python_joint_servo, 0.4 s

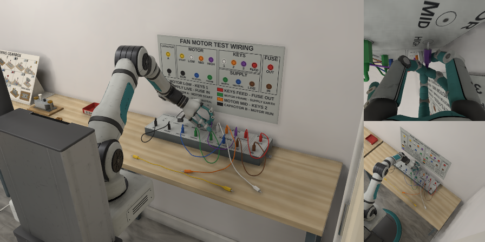R joints -15 51 81 -65 62 98, 741 -27 91, 30 -75 -59, 60 -33 73, 0, tips 0 -5 133, 29 -10 147, 6 5 134, -5 5 134, -111 -36 130. Torso joints 604. Base. Camera -489 -626 814, 75 47 -46, 50 -86 -5
arm.servo_j([-0.259, 0.890, 1.414, -1.135, 1.087, 1.709])
arm.gripper.move(0.000)
arm.move_thumb(0.000, -0.005, 0.133)
arm.move_index(0.029, -0.010, 0.147)
arm.move_middle(0.006, 0.005, 0.134)
arm.move_ring(-0.005, 0.005, 0.134)
arm.move_little(-0.111, -0.036, 0.130)
torso.move(0.604)
base.move(0.000, 0.000, 0.000)

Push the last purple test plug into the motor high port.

arm.servo_j([-0.272, 0.890, 1.406, -1.125, 1.099, 1.704])
arm.gripper.move(0.007)
arm.move_thumb(0.000, 0.013, 0.115)
arm.move_middle(-0.006, -0.009, 0.118)
arm.move_ring(0.007, -0.010, 0.117)
base.move(0.000, 0.000, 0.001)
